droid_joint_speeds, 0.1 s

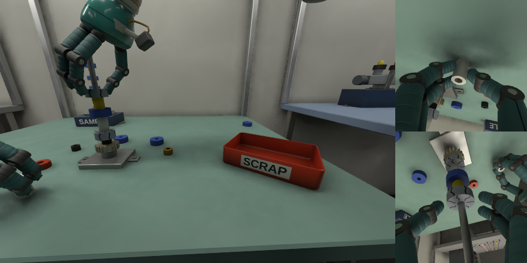R joints 119 48 -73 98 95 -65 -68, 527 66 165, 16 45 -88, -85 52 11, 48, tips 0 -33 146, 12 32 147, -12 32 146. L joints 122 87 -114 137 -121 37 157, 444 169 26, 35 -36 -87, 43 88 -19, 11, tips 0 15 145, 12 -14 147, -12 -11 146. Torso joints 377. Base. Head -19 18. Camera 183 -30 164, 90 -31 -30, -32 -95 0

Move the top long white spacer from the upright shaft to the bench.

[0.00, 0.00, 0.00, 0.02, -0.01, 0.00, 0.02, 0.69, 0.000, 0.026, 0.000, 0.000, -0.030, 0.000, 0.000, -0.025, 0.000, 0.01, 0.00, 0.00, 0.00, 0.01, 0.00, 0.00, 0.95, 0.000, 0.000, 0.000, 0.000, -0.020, 0.005, 0.000, 0.000, 0.000, 0.000, 0.000, 0.000, 0.00, 0.00, 0.00]
